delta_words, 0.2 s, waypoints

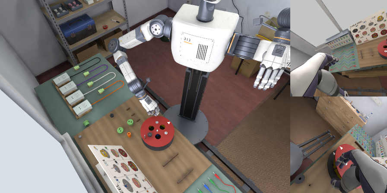R -27 1065 649, 0 100 -1, 77 0 -63, 38, tips 15 20 124, 24 73 125, 6 73 125, -10 41 65, -21 40 59. L 422 609 522, 0 100 0, 46 0 89, 96, tips 15 12 123, 21 -106 124, 4 -106 125, -13 -107 122, -28 -104 102. Base. Camera 1177, -5 81 58, 100 7 0

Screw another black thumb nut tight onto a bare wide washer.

R right 7 down 13 away 50 ccw 5 open 1t500500500i501500500m500500500r500500500l500500500 L away 1 tipaway 0 B500500500
